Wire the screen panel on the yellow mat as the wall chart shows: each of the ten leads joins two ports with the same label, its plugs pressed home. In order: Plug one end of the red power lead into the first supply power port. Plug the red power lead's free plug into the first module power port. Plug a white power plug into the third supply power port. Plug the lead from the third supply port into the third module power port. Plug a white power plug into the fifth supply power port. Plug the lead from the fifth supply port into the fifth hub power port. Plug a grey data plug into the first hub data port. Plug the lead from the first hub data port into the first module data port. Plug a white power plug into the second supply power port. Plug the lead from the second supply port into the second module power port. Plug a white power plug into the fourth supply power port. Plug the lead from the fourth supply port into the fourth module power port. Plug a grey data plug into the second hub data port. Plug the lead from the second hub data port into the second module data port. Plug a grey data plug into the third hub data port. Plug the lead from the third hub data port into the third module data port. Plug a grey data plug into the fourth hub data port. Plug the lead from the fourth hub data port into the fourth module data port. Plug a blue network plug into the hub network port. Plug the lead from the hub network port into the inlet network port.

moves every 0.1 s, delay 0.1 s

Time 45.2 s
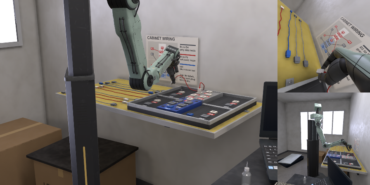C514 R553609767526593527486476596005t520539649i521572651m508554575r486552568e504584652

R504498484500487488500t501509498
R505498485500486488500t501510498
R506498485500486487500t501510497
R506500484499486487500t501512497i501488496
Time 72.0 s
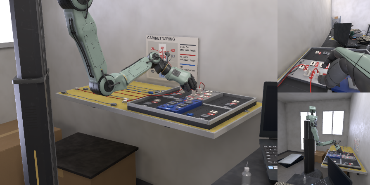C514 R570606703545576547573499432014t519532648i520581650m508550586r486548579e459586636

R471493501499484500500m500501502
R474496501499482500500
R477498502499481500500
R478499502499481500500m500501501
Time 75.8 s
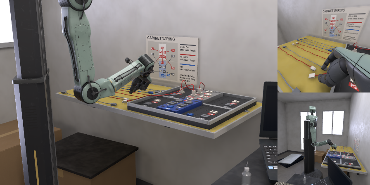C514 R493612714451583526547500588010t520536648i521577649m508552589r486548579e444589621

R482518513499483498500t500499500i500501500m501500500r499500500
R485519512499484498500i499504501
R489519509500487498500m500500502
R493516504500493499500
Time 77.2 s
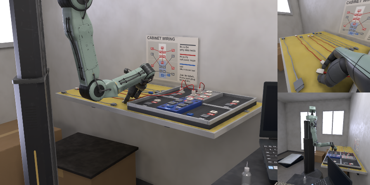C514 R483627720449586508515500599012t521534649i521578650m508552589r486548579e449589627

Rt499506500i501495500
Rt499507499i501495500
Rt498507499i500495500
Rt498505499i500499500
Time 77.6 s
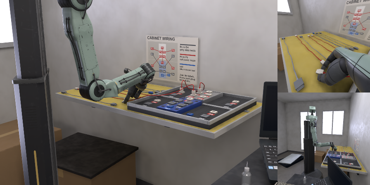C514 R483627720449586507515501599008t521535650i521572650m508552589r486548579e450589627

Rt499510497i501494498m500500499r500500499
Rt499517495i502488495m500500496r500500497
Rt500522493i503483493r500500496
R499502501i503484494m500500496
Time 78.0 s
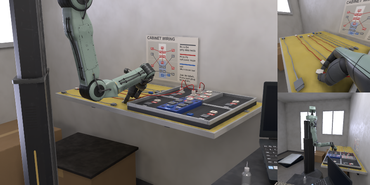C514 R483627720449586507515501599005t521537649i522570650m508552588r486548578e450589627

R499497500t500520494m500500496r500500497
R500491500m500500496r500500497
R500481500501499499500t501516495i501486495m500500496r500501497
R501474499502497496500t502511497i501492497m500500496r500501497
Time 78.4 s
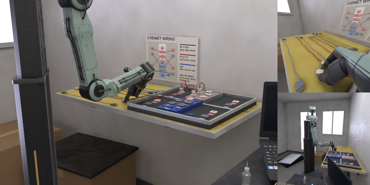C514 R483626720449586507516501599004t520538649i522570650m508553583r486548574e449589627

R504476498503495492500t502510498i501492498r500501497
R506480497504493488500t502511497i502490497m500500497r500501497
R509485495504491486500t501509498i501491498m500501497r500501497
R512489494504490486500t501508498i501492497
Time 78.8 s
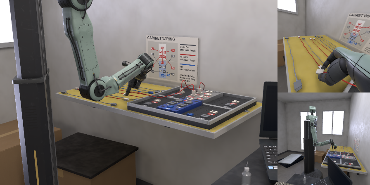C514 R485615719462592508506494600005t520538649i522571650m508553578r486550569e450589627

R513491493505490486500r500501498
R514493492505491486500r500501499
R514495492505491486500
R514495492505491486500t502508498
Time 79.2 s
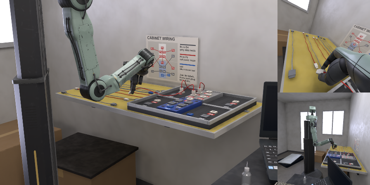C514 R492611716482598511490486599005t520538649i521571650m508554576r486551567e450589627

R514496492504491486500
R514496492504491486500
R515496492505491485500
R515497492505491485500
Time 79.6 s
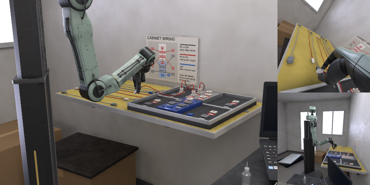C514 R500610713501598518473483595005t521538649i521571650m508554576r486551567e450589626

R514497492504491486500
R514497492504491486500
R515498492504491486500
R515498491504491486500
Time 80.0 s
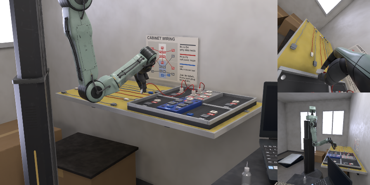C514 R507608710520594526456485588005t521538649i521571650m508554576r486551567e448589624

R515497491505491485500
R515497492505491485500
R515497492504491486500
R515498491504491486500
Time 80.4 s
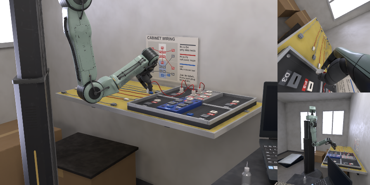C514 R513607707534587536443489581005t521538649i521571650m508554576r486551567e447589622

R515500492505491486500
R515503493505492486500
R513511496504493487500
R510518499503494490500
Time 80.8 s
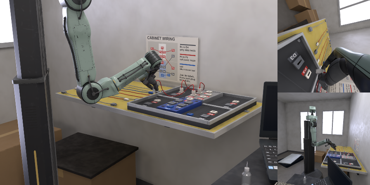C514 R522607704547573549429498571005t521538649i521571650m508554576r486551567e447589621

R506519501501497494500
R503515502500499498500
R501509502i501492498
R501504501
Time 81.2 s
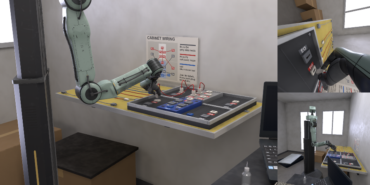C514 R524614704550569553426502568005t521538649i521571650m508554576r486551567e445589620

hold
R500500500
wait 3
R500501500500499501500
R500502500501499503500
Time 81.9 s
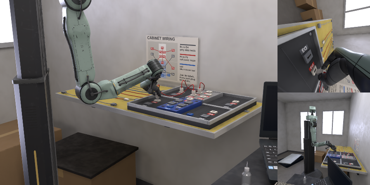C514 R524615705550569552426502568005t521538649i521571650m508554576r486551567e445589620

R501502500501499504500
R501502500500499504500
R500502501
hold
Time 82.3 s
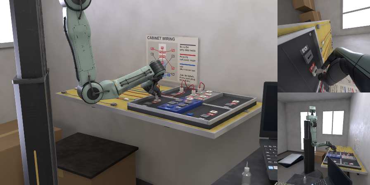C514 R524615705545571554425498566005t521538649i521571650m508554576r486551567e448589621

R500502500
R500503499501500501500
R501503500501501501500
R501503500501502501500
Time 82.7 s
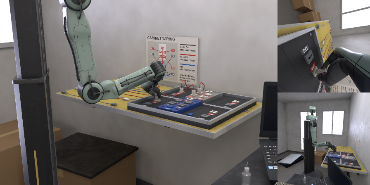C514 R524616705545571554425496566005t521538649i521571650m508554576r486551567e448589621

R500503500501501501500
Rt502510498i502489497
Rt502512497i502488496
Rt502514496i502486495
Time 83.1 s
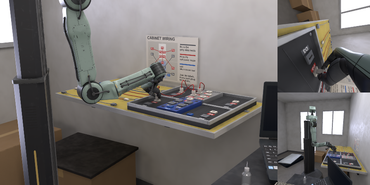C514 R524617705545571555426495567005t520538649i521571650m508554576r486551567e447589620

Rt503515496i503484495
Rt503517495i503483494
Rt503518495i503482494
hold
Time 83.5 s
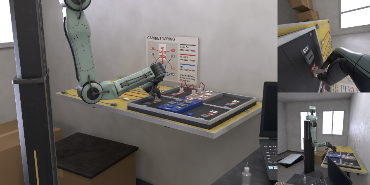C514 R524617705545571555426495567005t520538649i522571650m508554576r486551567e447589620

Rt504522493i504478492
Rt505534486i506467484m500500501r500500501
Rt506539482i507462480
R500502501498499499500t506540482i507460479m500501500
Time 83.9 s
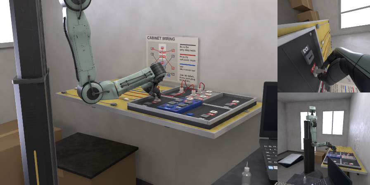C514 R524617705545571555426495567004t521539649i523571650m508554576r486551567e447589620

R500502501
R501504501500501501500m500500499r500500499
R502507501502502503500i508461479
R502509501
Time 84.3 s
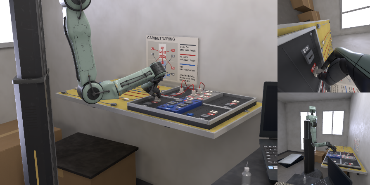C514 R524617705545571554426496567004t520540649i521570650m508554576r486551568e447589621

R501510501
R501508501
hold
hold
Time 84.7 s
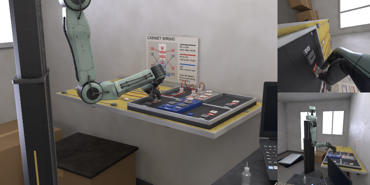C514 R525619705544571555427493568003t519540649i521571650m508554576r486551567e447589620

hold
R501504502498499499500
R500503502497498498500t509539482i508461480
R500502501497498498500
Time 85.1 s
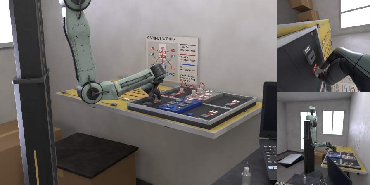C514 R524619705545571554426495568003t519540649i521571650m508554576r486551567e447589620

R500501501498498498500
R499501501
hold
hold
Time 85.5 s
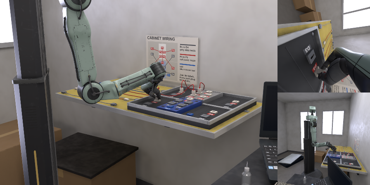C514 R524618705545571554425498566003t521539649i521570650m508554576r486551567e448589621

Rt504521493i504479492
R500500500t500499500i500499500
Ri500501500
R499500500
Rt500500499i500500499
R500499499i499501500
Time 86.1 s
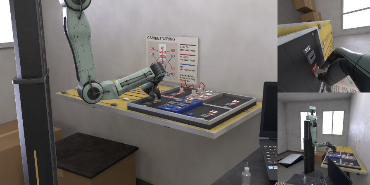C514 R524618705545571554425498566007t521537649i521572650m508554576r486551567e447589621

Rt500496500i499504500m500500501r500500501
Rt500494500i499508500m500500502r500498506
Rt499496500i499506499m500499508r501497508
Rt499499500i500503500m500499505r501497508
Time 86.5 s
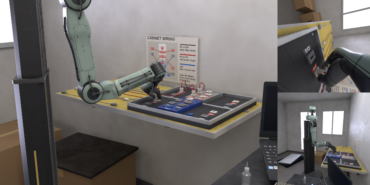C514 R524618705545571554425498566011t521535649i521575650m508554576r486551568e447589621

R499499500t499500500i500501500m500499508r500499506
R497495497m500500506r500500504
R494489493m500500506
R492481490
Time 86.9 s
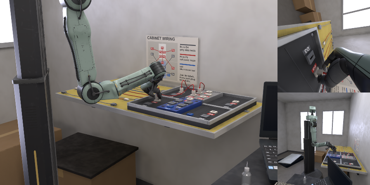C514 R524617704545571554425498566015t520532649i520580650m508552586r487548578e447589620

R491475491500502500500r500500501
R493474505500508499500m500500501
R495476519499513498500
R496481525500516498500
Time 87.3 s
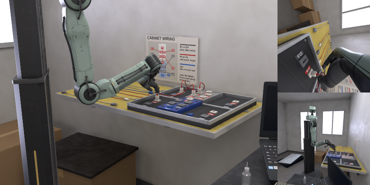C514 R520607702549571551428499570015t520532649i520580650m508552589r487548580e443590619

R497486526501518498500
R498491526501518497500
R498493527501518497500
R498495528501518497500
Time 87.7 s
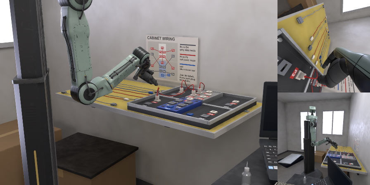C514 R520601713562570536449502586015t520532649i520580650m508552589r487548580e441590619

R498497529500518497500
R498499529500517497500
R498499529501517497500
R498500529501518497500
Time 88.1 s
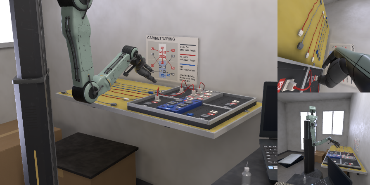C514 R519599724572567516475503597015t520532649i520580650m508552589r487548580e443589623

R498502529500518497500
R499504529500517497500
R499506530500517497500
R499508529500518497500
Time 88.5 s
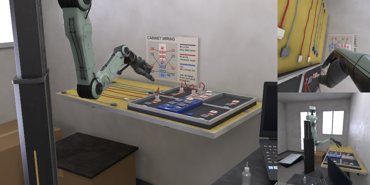C514 R519600736577564496502503600015t520532649i520580650m508552589r487548580e446588634

R499510527500518497500
R500513525500518497500
R500515524500517497500
R500517521500516498500
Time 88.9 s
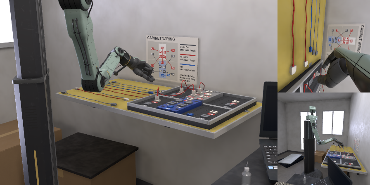C514 R519604747575561474530503595015t520532649i520580650m508552589r487548580e447583651

R501518517500516498500
R504520513501515498500
R505523508501513498500
R506522503500509499500
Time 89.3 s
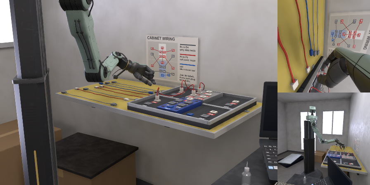C514 R519612754569558456553501585015t520532649i520580650m508552589r487548580e449575668

R506518498500505500500
R505513496
R502506498
R500502500
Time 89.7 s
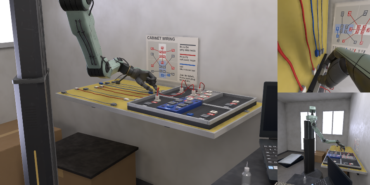C514 R522620754565557450561500579015t520532649i520580650m508552589r487548580e450571674

hold
R500500500
hold
hold
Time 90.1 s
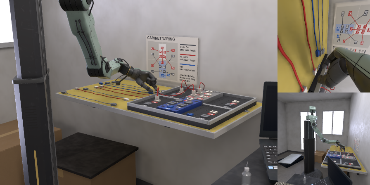C514 R522621754565558450561500579015t520532649i520580650m508552589r487548580e450571674

R501500499
R503502497
R506505495
R506511495500501499500
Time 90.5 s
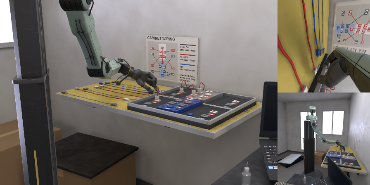C514 R523621753565558450561500579015t520532649i520580650m508552589r487548580e451572673

R504516497
R502514499500500500500
R501510500
R500507500
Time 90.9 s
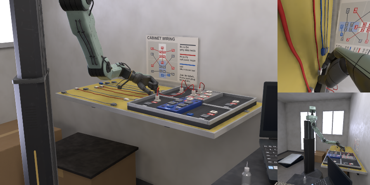C514 R524627752565557450561500579015t520532649i520580650m508552589r487548580e451571674

R500505499
hold
hold
R500502500t500503500i500497500
Rt500505500i500496500
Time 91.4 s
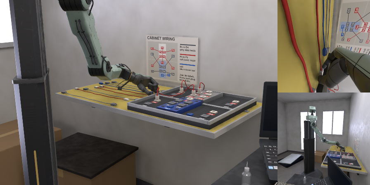C514 R524628752565557450561500579015t519532649i520580650m508552589r487548580e452571674

hold
Rt501504500i501495500
Rt501504500i501494500
Rt500504500i501493500
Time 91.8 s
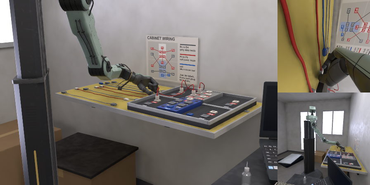C514 R524628752565557450561499579010t519537649i520579650m508552589r487548580e452571674

Rt500504500i501492499
Rt500504500i501491499
Rt500499500
Rt501505498i502489497m500500499r500500499
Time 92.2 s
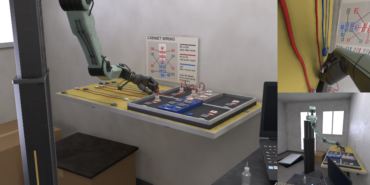C514 R524628752565557450561499579005t519540649i520576651m508552589r487548580e452571674

Rt501513496i503484495m500500496r500500497
Rt502519494i504480493r500500496
R499500498m500500496r500500496
R499495498i504479493m500500496r500500496
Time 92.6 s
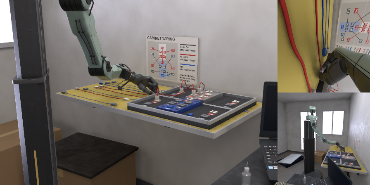C514 R524628752565557450561499579003t520541648i521574651m508552586r487548577e452571674

R501486497i503480493m500500496r500500497
R505477494501501500500t502515495i502483494m500500496r500500497
R512474486504503501500t501509497i500488496m500500496r500501497
R521474476507506501500t502511497i501487496m500500496r500501497
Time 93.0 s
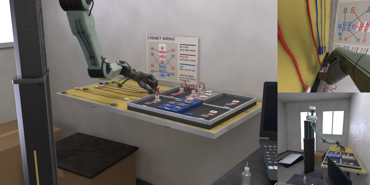C514 R525622751565558450562499579002t519541648i523573651m508553581r487548573e451573671

R525477471511509501500t502514496i501485495m500500497r500501497
R525482471513510501500t502516495i502484495m500501497r500501498
R524485473514511501500t502518494i502482494
R523486474514511500500i503481494r499502499
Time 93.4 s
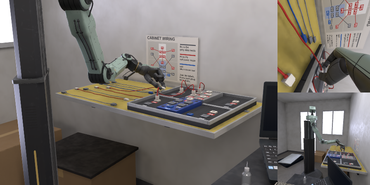C514 R533614741558566452569490572003t520541648i521573651m509553577r487549569e454578662

R523486473514511500500t503516495i503484495
R523487472514511501500t503517495i503482494r500501499
R523487473514511501500t502516495i502484494
R523488473514511501500t502514496i502485495
